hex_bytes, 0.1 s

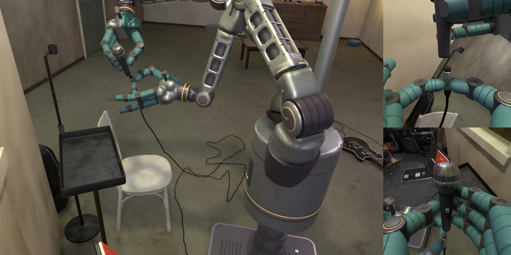R -278 413 1232, 6 61 -79, -99 12 1, 25, tips 0 -29 231, 37 26 234, 0 24 235, -37 22 234. L -254 532 1289, -96 -7 27, 27 -50 82, 10, tips 0 21 208, 37 -125 232, 0 -17 210, -37 -142 224. Camera 1794, 2 51 86, 100 -4 0

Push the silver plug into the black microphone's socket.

800800800800800800F26800800800800800800800800800800800800800800800800800800FFF800800800800800800800800800800800800
